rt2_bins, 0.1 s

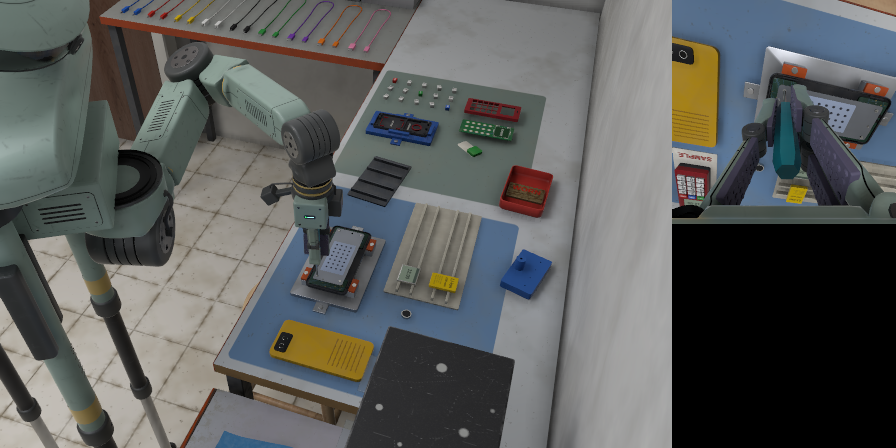R 515 17 100, 0 0 -100, 31 95 0, 12. Base. Camera 399 -782 926, 14 71 -69, 98 -19 -1

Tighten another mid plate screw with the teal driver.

0 128 128 131 128 128 140 255 128 128 128
